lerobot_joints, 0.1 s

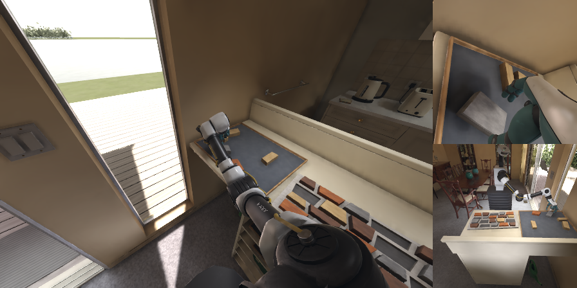R joints 43 24 72 -6 -85 19, 579 -501 958, -12 -17 -98, 82 -57 0, 68, tips 15 5 125, 23 88 125, 6 88 126, -10 40 66, -22 39 60. Torso joints 348. Base. Head -38 36. Camera 79 -59 1463, 62 -49 -61, -61 -79 2
{"j1.pos": 43.3, "j2.pos": 23.6, "j3.pos": 72.1, "j4.pos": -5.7, "j5.pos": -84.6, "j6.pos": 18.8, "grip.pos": 71, "thumb_x.pos": 15.1, "thumb_y.pos": 4.9, "thumb_z.pos": 124.6, "index_x.pos": 23.3, "index_y.pos": 88.2, "index_z.pos": 125.4, "middle_x.pos": 6.0, "middle_y.pos": 88.2, "middle_z.pos": 125.7, "ring_x.pos": -9.9, "ring_y.pos": 40.4, "ring_z.pos": 65.8, "little_x.pos": -21.6, "little_y.pos": 39.4, "little_z.pos": 59.7, "t1.pos": 348.4, "forward.pos": 0.0, "left.pos": 0.0, "turn_left.pos": 0.0, "pan.pos": -37.8, "tilt.pos": 35.9}

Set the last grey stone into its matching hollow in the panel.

{"j1.pos": 42.7, "j2.pos": 23.0, "j3.pos": 69.7, "j4.pos": -6.5, "j5.pos": -81.9, "j6.pos": 20.0, "grip.pos": 72, "thumb_x.pos": 15.3, "thumb_y.pos": 4.5, "thumb_z.pos": 124.6, "index_x.pos": 23.3, "index_y.pos": 88.4, "index_z.pos": 125.4, "middle_x.pos": 6.0, "middle_y.pos": 88.4, "middle_z.pos": 125.7, "ring_x.pos": -9.9, "ring_y.pos": 40.7, "ring_z.pos": 65.1, "little_x.pos": -21.1, "little_y.pos": 39.1, "little_z.pos": 58.9, "t1.pos": 348.4, "forward.pos": 0.0, "left.pos": 0.0, "turn_left.pos": 0.0, "pan.pos": -37.7, "tilt.pos": 35.9}
